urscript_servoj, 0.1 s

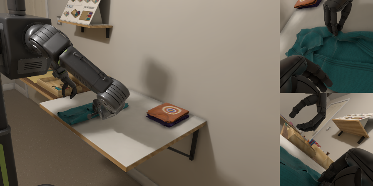R joints 37 53 -91 100 29 21 14, 385 -65 822, 25 59 -77, 29 71 64, 0, tips 14 36 105, 18 46 106, 4 43 107, -11 38 103, -23 40 92. L joints 54 47 -96 137 28 -77 66, 306 85 875, -20 11 -97, -84 49 23, 24, tips 13 -21 104, 17 -57 105, 3 -57 105, -10 -58 102, -23 -60 92. Torso joints 782. Base. Camera -318 -1037 1385, 69 63 -35, 69 -72 7
servoj([0.6416, 0.9205, -1.5816, 1.7471, 0.5029, 0.3631, 0.2379]) # right
rq_move(255) # right
set_thumb([0.014, 0.036, 0.105]) # right
set_index([0.018, 0.046, 0.106]) # right
set_middle([0.004, 0.043, 0.107]) # right
set_ring([-0.011, 0.038, 0.103]) # right
set_little([-0.023, 0.040, 0.092]) # right
servoj([0.9370, 0.8186, -1.6694, 2.3936, 0.4873, -1.3355, 1.1433]) # left
rq_move(179) # left
set_thumb([0.013, -0.021, 0.104]) # left
set_index([0.017, -0.057, 0.105]) # left
set_middle([0.003, -0.057, 0.105]) # left
set_ring([-0.010, -0.058, 0.102]) # left
set_little([-0.023, -0.060, 0.092]) # left
set_torso([0.782])
set_base([0.000, 0.000, 0.0000])

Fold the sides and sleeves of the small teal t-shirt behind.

servoj([0.6364, 0.9089, -1.5749, 1.7452, 0.5058, 0.3532, 0.2321]) # right
set_thumb([0.020, 0.076, 0.078]) # right
set_index([0.016, 0.021, 0.093]) # right
set_middle([0.004, 0.027, 0.098]) # right
rq_move(178) # left
set_thumb([0.013, -0.020, 0.104]) # left
set_middle([0.003, -0.058, 0.105]) # left
set_ring([-0.011, -0.057, 0.102]) # left
